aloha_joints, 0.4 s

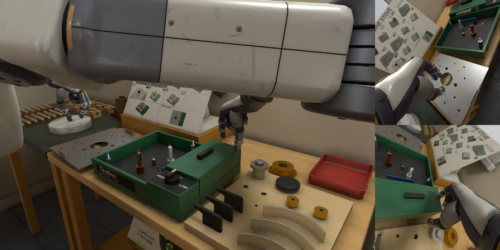R joints 59 79 -72 105 102 -42 -30, 508 -338 908, 4 8 -100, 71 70 8, 40, tips 15 9 125, 15 84 126, 6 44 74, -10 40 66, -21 39 60. L joints 95 64 -108 119 81 -40 6, 485 185 932, 0 0 -100, -63 78 0, 24, tips 15 -27 124, 24 -66 125, 7 -67 125, -10 -40 66, -21 -39 59. Torso joints 691. Base. Camera -119 -509 1186, 85 40 -34, 41 -91 -3
[1.651, 1.114, -1.879, 2.075, 1.421, -0.698, 0.108, 0.25, 0.015, -0.027, 0.124, 0.024, -0.066, 0.125, 0.007, -0.067, 0.125, -0.010, -0.040, 0.066, -0.021, -0.039, 0.059, 1.033, 1.378, -1.256, 1.827, 1.787, -0.727, -0.519, 0.41, 0.015, 0.009, 0.125, 0.015, 0.084, 0.126, 0.006, 0.044, 0.074, -0.010, 0.040, 0.066, -0.021, 0.039, 0.060, 0.691, 0.000, 0.000, 0.000]

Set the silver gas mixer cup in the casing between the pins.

[1.651, 1.114, -1.880, 2.075, 1.421, -0.698, 0.108, 0.25, 0.015, -0.027, 0.125, 0.024, -0.066, 0.126, 0.007, -0.067, 0.125, -0.010, -0.040, 0.066, -0.021, -0.039, 0.059, 1.042, 1.351, -1.239, 1.627, 1.867, -0.844, -0.706, 0.42, 0.015, 0.009, 0.125, 0.015, 0.084, 0.126, 0.006, 0.044, 0.074, -0.010, 0.040, 0.066, -0.021, 0.039, 0.060, 0.692, 0.000, 0.000, 0.000]
